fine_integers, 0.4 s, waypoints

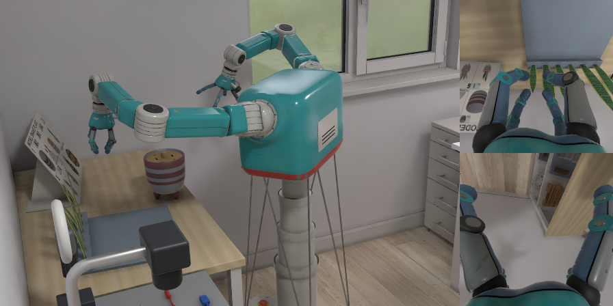R 418 -195 256, 36 9 -93, 89 27 37, 126, tips 0 -94 107, 94 0 109, 0 95 109, -95 0 109. L 490 452 274, 10 9 -99, -99 3 -10, 32, tips 0 23 123, 24 0 123, 0 -23 123, -23 0 123. Base. Camera -779 1820 920, 47 -81 -35, -88 -48 -5
41794,-19503,25632,17157,23070,4249,12610,0,-9436,10746,9396,0,10937,0,9542,10868,-9543,0,10868,49020,45230,27372,-20989,21530,-74,3238,0,2298,12332,2359,0,12328,0,-2281,12318,-2329,0,12329,0,0,0

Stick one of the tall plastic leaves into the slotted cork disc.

41797,-19500,25610,17155,23072,4244,12610,0,-9489,10761,9540,0,10841,0,9495,10876,-9488,0,10828,52146,54724,28491,-20992,21053,-27,3303,0,2365,12291,2351,0,12246,0,-2343,12293,-2315,0,12349,13,1,1
